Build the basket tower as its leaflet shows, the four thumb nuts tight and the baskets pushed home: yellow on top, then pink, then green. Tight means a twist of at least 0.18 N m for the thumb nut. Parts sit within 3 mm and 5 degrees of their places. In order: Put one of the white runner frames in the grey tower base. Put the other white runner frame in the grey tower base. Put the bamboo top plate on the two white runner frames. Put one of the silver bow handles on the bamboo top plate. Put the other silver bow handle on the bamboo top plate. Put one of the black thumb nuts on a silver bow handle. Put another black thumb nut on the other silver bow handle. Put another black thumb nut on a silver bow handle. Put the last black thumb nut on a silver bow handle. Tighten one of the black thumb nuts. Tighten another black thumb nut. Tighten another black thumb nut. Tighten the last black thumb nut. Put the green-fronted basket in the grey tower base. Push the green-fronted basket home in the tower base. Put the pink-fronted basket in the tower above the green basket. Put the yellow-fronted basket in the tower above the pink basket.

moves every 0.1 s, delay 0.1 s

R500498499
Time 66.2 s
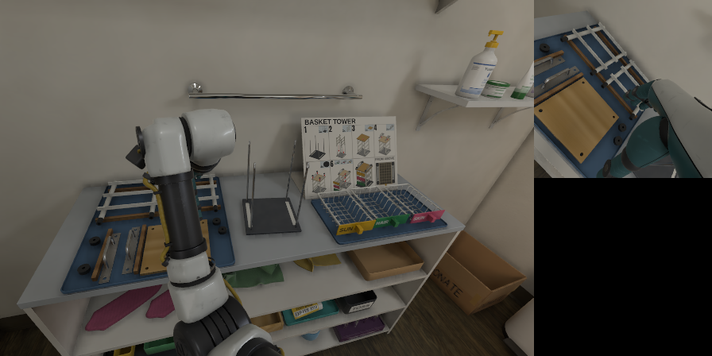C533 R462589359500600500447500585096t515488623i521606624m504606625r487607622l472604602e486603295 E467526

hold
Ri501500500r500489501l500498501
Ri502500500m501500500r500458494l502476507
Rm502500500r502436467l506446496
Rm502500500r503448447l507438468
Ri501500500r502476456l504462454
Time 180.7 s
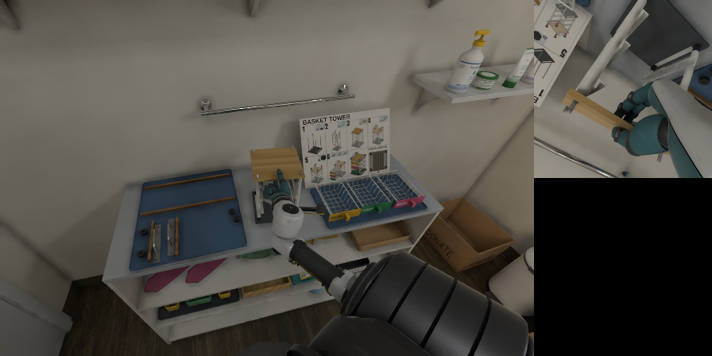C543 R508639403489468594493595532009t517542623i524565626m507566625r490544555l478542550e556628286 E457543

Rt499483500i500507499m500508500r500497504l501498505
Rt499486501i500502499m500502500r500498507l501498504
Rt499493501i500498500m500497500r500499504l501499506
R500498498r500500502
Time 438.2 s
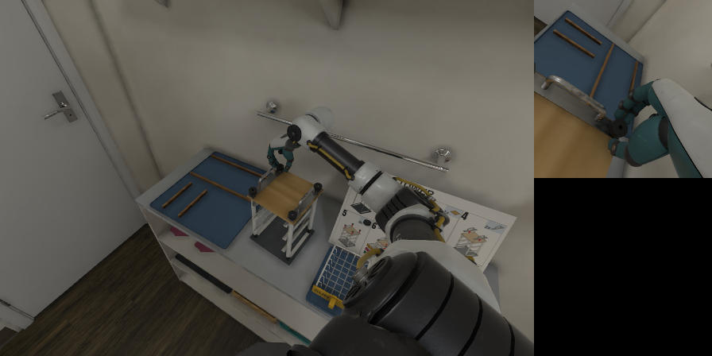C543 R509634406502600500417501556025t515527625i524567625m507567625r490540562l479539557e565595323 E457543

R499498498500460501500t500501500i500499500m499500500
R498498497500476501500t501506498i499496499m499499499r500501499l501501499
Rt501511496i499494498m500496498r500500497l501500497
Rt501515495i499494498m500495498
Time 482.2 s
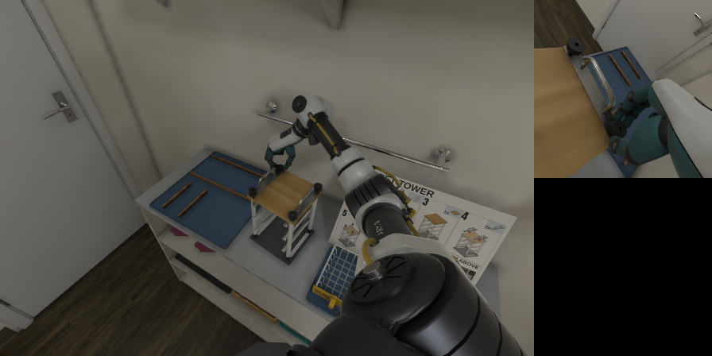C543 R509634406500600500400500509018t515529624i524563625m507562624r490540564l479539557e552595330 E457543

R500498498500542500500t501507498i499497499m499499499l500500498
R499498498500543500500r500500497l500500498
R498498498501543500500t502509498i499496499m500497499l500500498
R498498499501544500500t503511498i500495499m500496499r500500497l500501498
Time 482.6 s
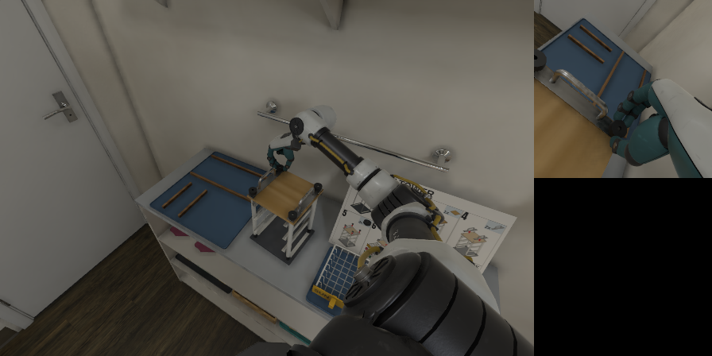C543 R509634406501600499419501558019t514530624i523564625m506563624r491540561l479539555e565596323 E457543

R498498499500546501500t503512497i500494499l500501498
R498498499500549500500r499501498
R498498499500553500500t503513496i499493498m500494498l500501499
R498498499500548499500m500493498l500501499
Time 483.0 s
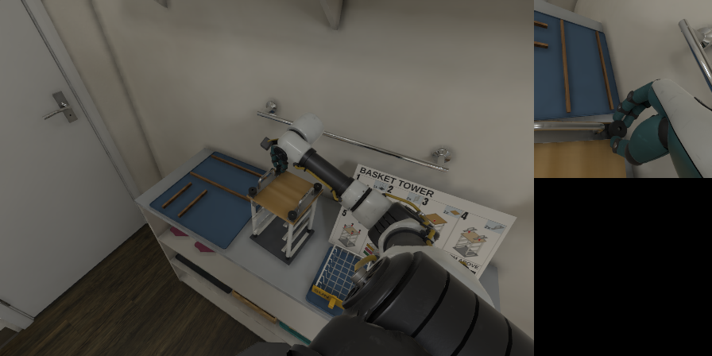C543 R509634406500600500470500595018t514530624i524563625m506563625r490540558l479541552e560605318 E457543

R498498499500528499500r500501499
R498498499500510499500
Rt506514496r500502499
hold
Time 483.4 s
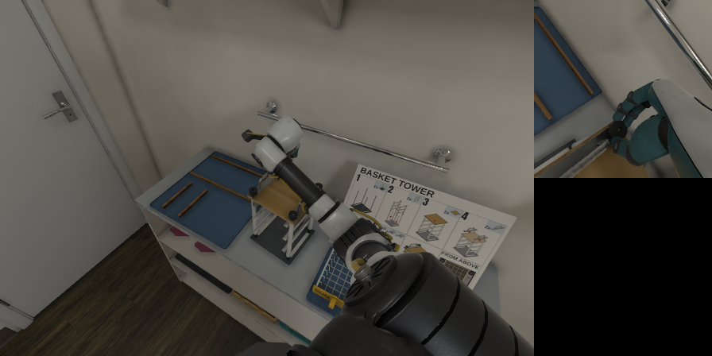C543 R509634406500600500513500599018t512530624i524562625m506562625r490541557l478542551e547614317 E457543

Rt505512497i499495499m500494498
Rt502505499i500498499m500498499r500499500
R499498499499498499500t499499500i500501500m500501500
R499498499499481499500t499497500i500503500m500503500
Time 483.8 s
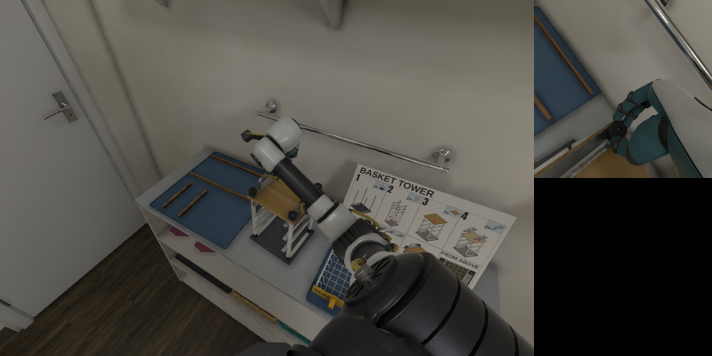C543 R509634406500600500514500599018t513529624i524563625m506562625r490542556l478542551e546614317 E457543

R499498499500460500500t500496500i500504500m500504500
R500498499500450500500t500497500
R501498498500449500500t500499500m500503500r500500501
R500498498499452501500t501500500i500502500r500500503l501498503
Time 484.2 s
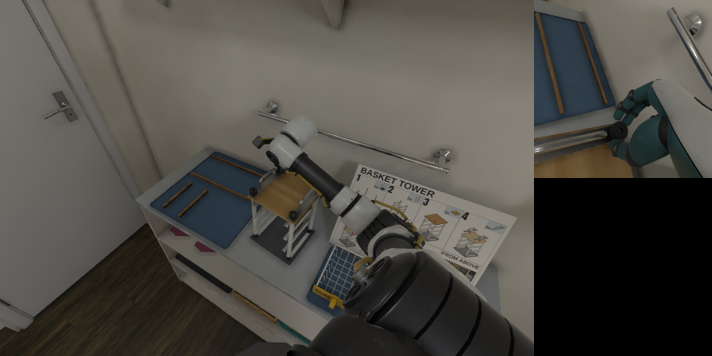C543 R509634406501600500469500595026t512526624i524566625m506566625r490541556l478542551e561606318 E457543

R500498499499455501500t502500500r500499504l500498505
R499497500500456501500t503502500i499498500m500498500r500499509l500498508
R500498500500457500500t502504500i499496500m500495500
R499498500500457500500
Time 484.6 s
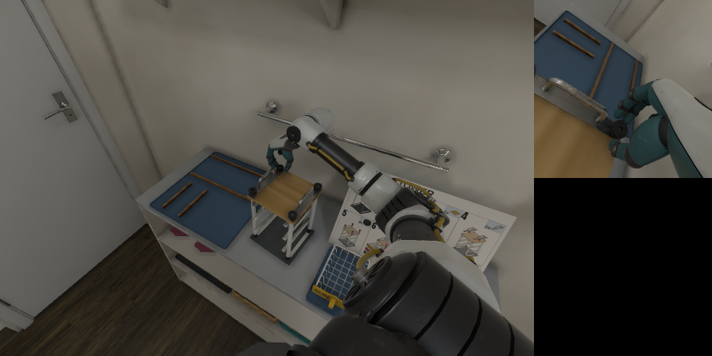C543 R509634406501600500418501557027t514526624i524568625m506568625r490540561l478539556e565596323 E457543

R499498499500459501500t500503500i500496500m500495500
R498498498500474501500t500499500i501500500m500499500
R499498497t500509498i500496499m500496498r500500499l501500499
Rt501519494i499492497m499493496r500500497l501500497
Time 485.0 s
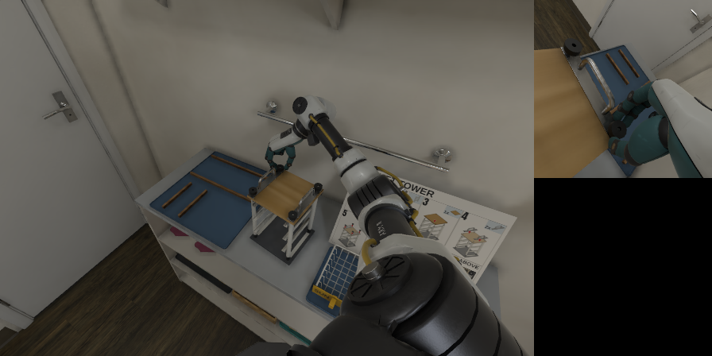C543 R509634406500600500400500509021t515527624i524564625m506563625r490540566l478539560e553594330 E457543

R500498498500505500500t501518495i499493498
R500498498500519500500t502513496i499495498m500495498r500500497
R500497498500533500500t503516496i499494499m500494498r500500497l501500497
R499497498500540500500
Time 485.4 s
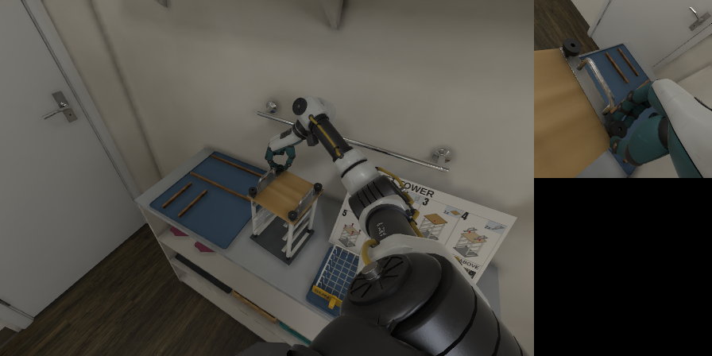C543 R509634406500600500402500518018t514529624i524562625m506562624r490540563l479539557e556595328 E457543

R499498498500542500500i499493498m500491497r500500497
R499498499501542500500t504517495r500500497l500500498
R499498499501538500500t505518495i498493498m499489496l500500498
R499498499500524501500t505516495i498494498m499490496r500501497l500501498
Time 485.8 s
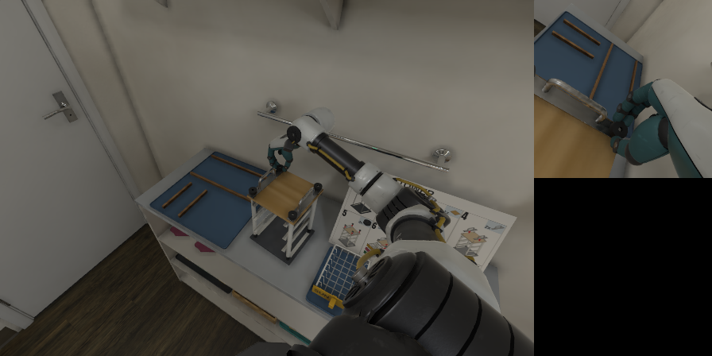C543 R509634406501600500428501569017t513530624i524561625m507563625r490540560l479539554e566596322 E457543

hold
R500498500500502500500t506519494i499494498m499488495l500501499
Rt506521493i499493498m499487495r499501499l500501499
Rt507524492i498491497m499486494
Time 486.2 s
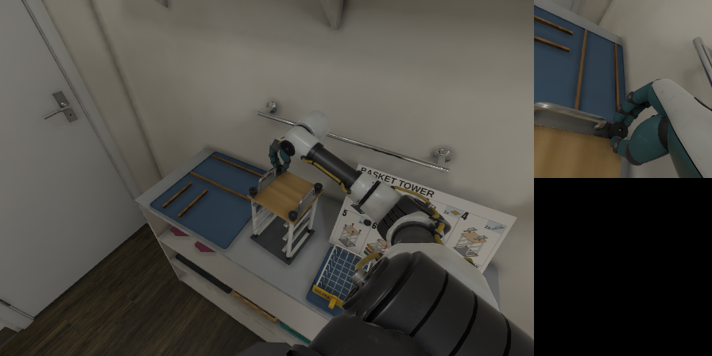C543 R509634406500600500443500582017t513530624i523561625m506563625r491541557l479540552e567599320 E457543

Rr499501499l500501499
R500498499r500502499
Rt506524491
hold
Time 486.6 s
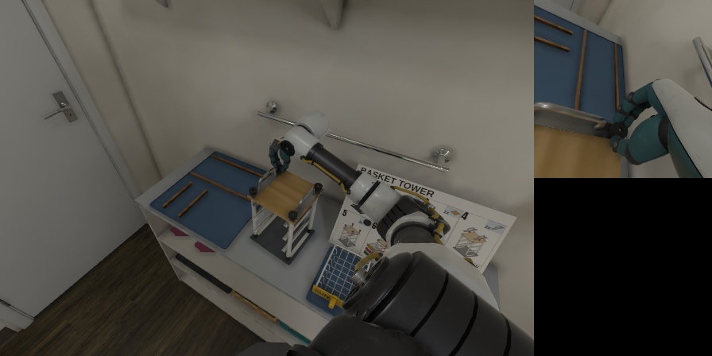C543 R509634406500600500443500582016t514530624i523561625m506563625r490542556l478541551e567599320 E457543

R500498499500508499500
R500498499500521499500
R499498499500529500500
R499498499500532500500
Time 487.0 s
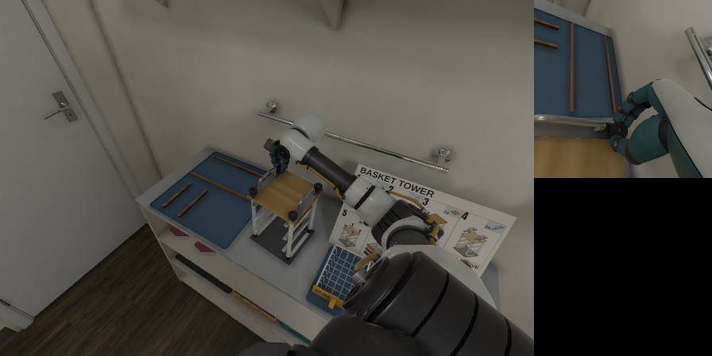C543 R509634406500600500459500591016t514531624i523561625m506563625r490543556l478541551e564602319 E457543

R499498498500532500500
R500498498500532499500
R500498498500525499500
R500498498500513499500
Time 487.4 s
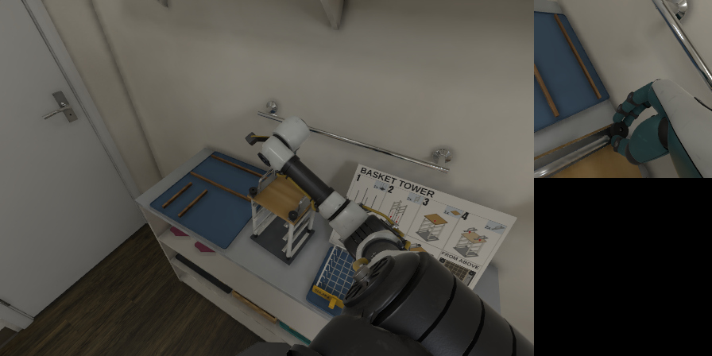C543 R508634406500600500502500600016t512531624i523561625m506564625r490543556l478541551e552611317 E457543

Rt509522492m500484493
hold
hold
Rt507516495i499494498m500489495
Rt502505499i500498499m500497499
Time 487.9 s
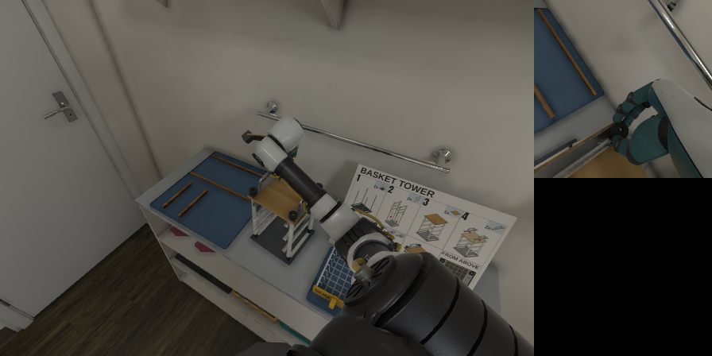C543 R509634406500600500508500600016t512531624i524560625m506565625r490543556l478541551e548613317 E457543

Rt500499500i500501500m500501500
Rt500497500i499504500m500503500
Rt501495500i500505500m500504500
Rt502494500i499506500m500504499r500499502l501498503
Rt503496500i499506500m500502499r500498506l500498505
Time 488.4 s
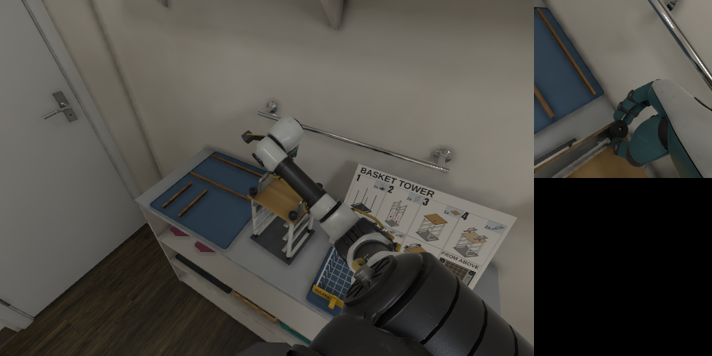C543 R509634406500600500508500600024t512528624i524565625m506569626r490543556l478541551e548613317 E457543

Ri499503501r500499504
Rm500499500r500497504
Rr500498504l500500502
Rt501500501
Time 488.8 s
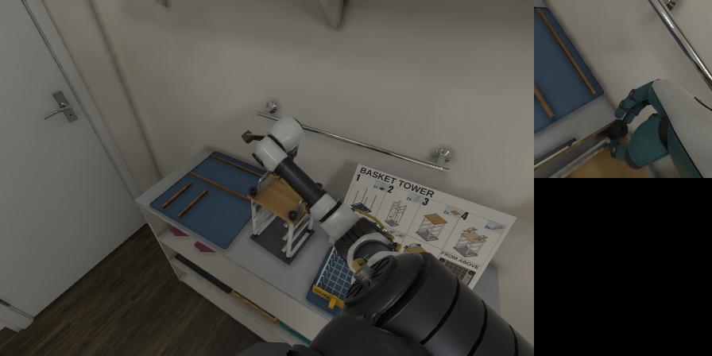C543 R509634406500600500508500600030t514525624i523570626m506569625r490540562l478539556e547613317 E457543

Rl501500502
Rr500501502l501500502
hold
Rl500500502
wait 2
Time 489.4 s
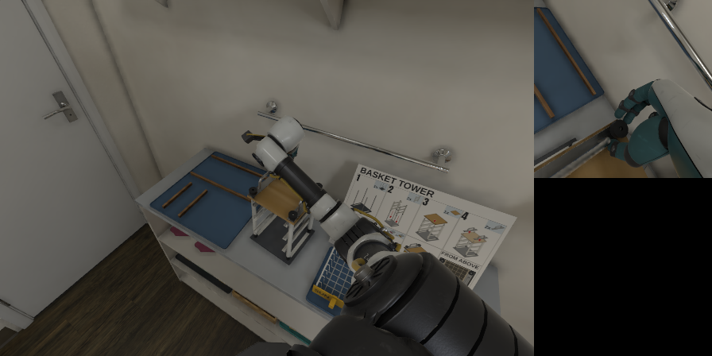C543 R509634406500600500508500600029t515525625i523569626m506569625r490540566l478539559e547613317 E457543

hold
hold
R500499499
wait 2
R500497499
R500494499
R500489499
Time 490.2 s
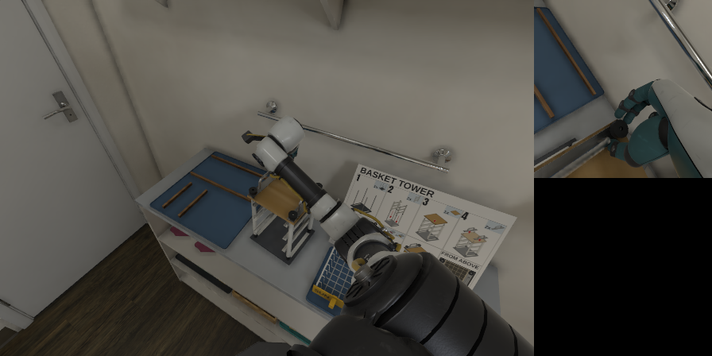C543 R509634406500600500508500600029t515525625i523569626m506569625r490540566l478539560e548613317 E457543

R499483499
R499479499
R500481499
R500486498
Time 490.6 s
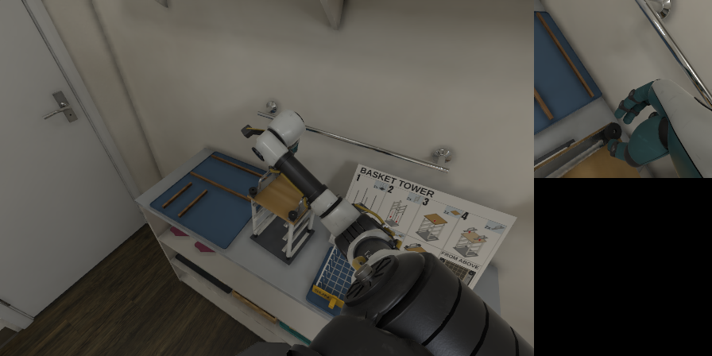C543 R509628406500600500508500600029t515525625i523569626m506569625r490540566l478539560e548611319 E457543

hold
R499496499
R500498499
hold
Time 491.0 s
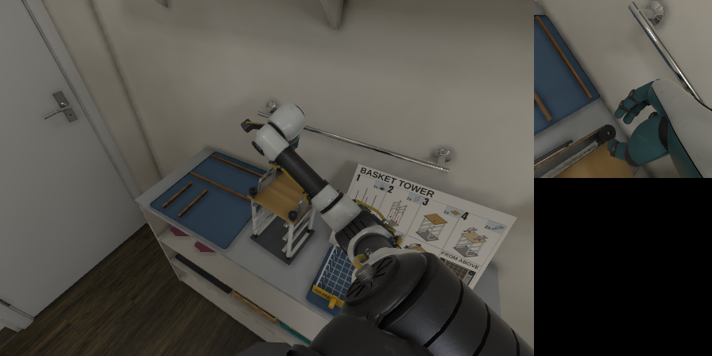C543 R509625406500600500508500600029t515525625i523569626m506569625r490540566l478539560e548610320 E457543

hold
R498497498500497500500
R497494498500493499500
R495491497500487499500
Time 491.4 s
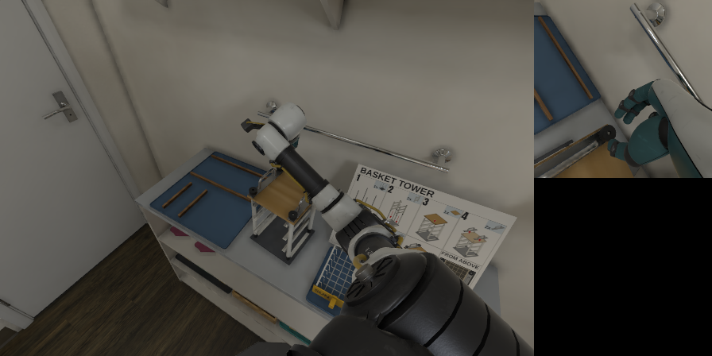C543 R508625406500600500505500600029t515525625i523569626m506569625r490540566l478539560e548610320 E457543

R492488496500482498500
R489487494499476498500
R486486492499473498500
R484487489499472498500
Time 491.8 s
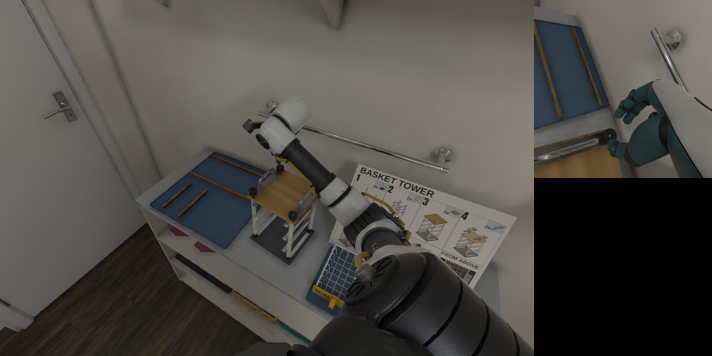C543 R505621404504600499477502597029t515525625i523569626m506569625r490540566l478539560e552607322 E457543

R482488486499471498500
R481490484499471499500
R480493483498471499500
R481496482498472500500
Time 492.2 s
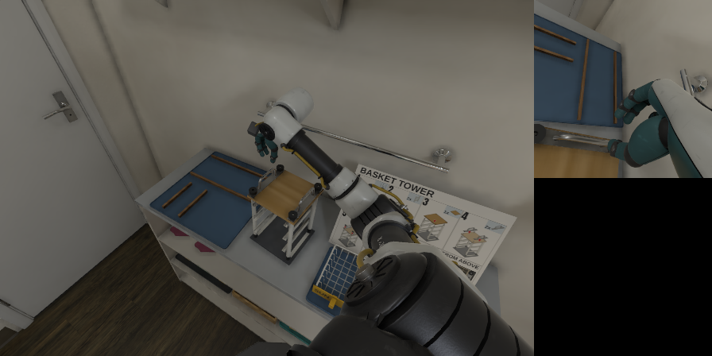C543 R498617399507600500440504580029t515525625i523569626m506569625r490540566l478539560e555602324 E457543

R481498481497473500500
R483499481498473500500
R484501481498473500500
R486503481498473500500
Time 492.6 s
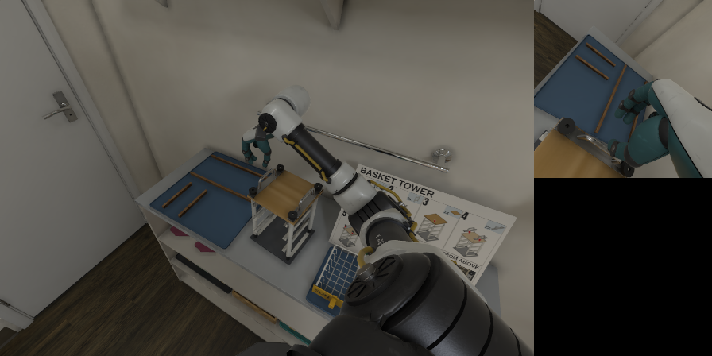C543 R491617392508600500414507551029t515525625i523569626m506569625r490540566l478539560e554601325 E457543

R488505482497473501500
R491507483497472501500
R494509484498472502500
R497509485499472503500
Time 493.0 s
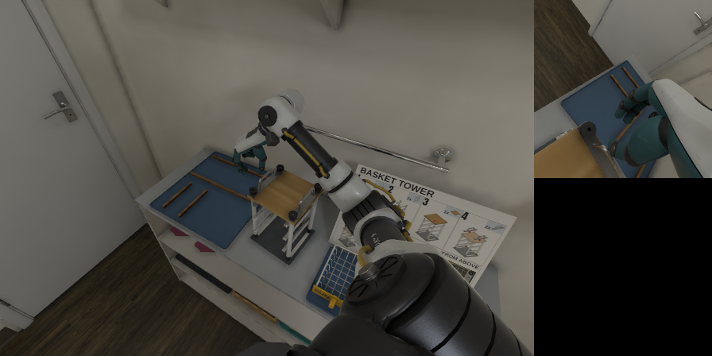C543 R487620385507600499401507514029t515525625i523569626m506569625r490540566l478539560e551602326 E457543

R499510487499472503500
R501510489499475503500
R502508491500479503500
R503505493500485503500
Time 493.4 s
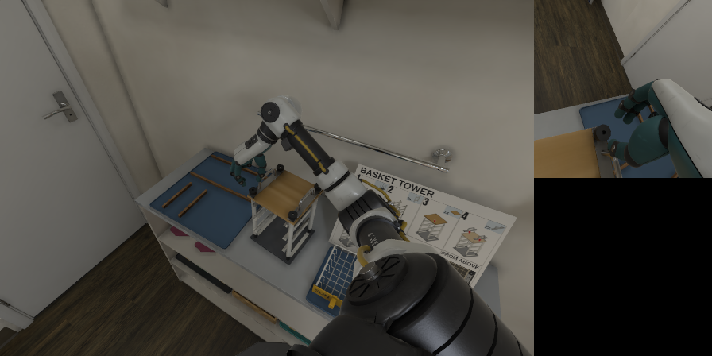C543 R486625380503600500403503477029t515525625i523569626m506569625r490540566l478539560e549602327 E457543

R502503495500491502500
R502501497500496501500
hold
hold
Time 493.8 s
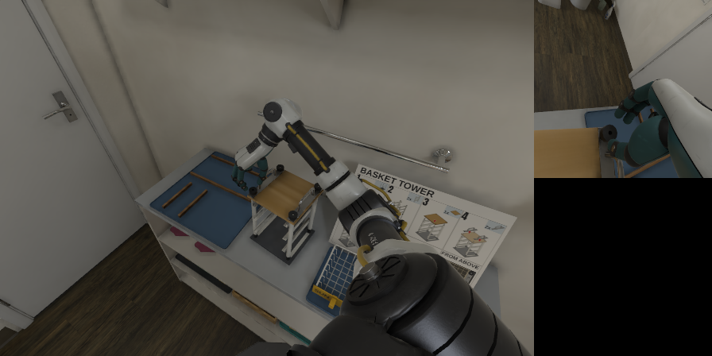C543 R487626379500600500406500465029t515525625i523569626m506569625r490540566l478539560e549602327 E457543

R499498499500500500500
hold
R500500499
R500504498
R500508498
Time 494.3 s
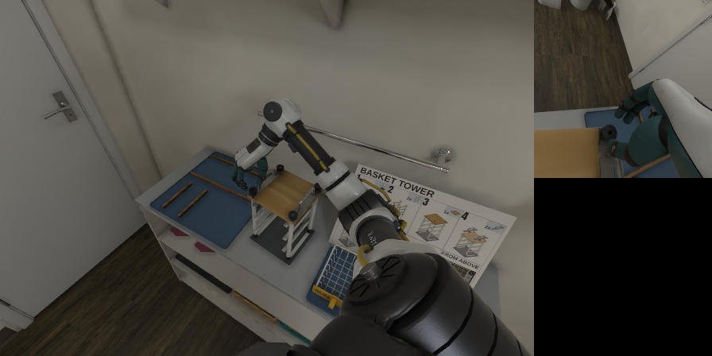C543 R487626379500600500406500465029t515525625i523569626m506569625r490540566l478539560e549602327 E457543

R500512498
R500512499
R500509499
R500504499
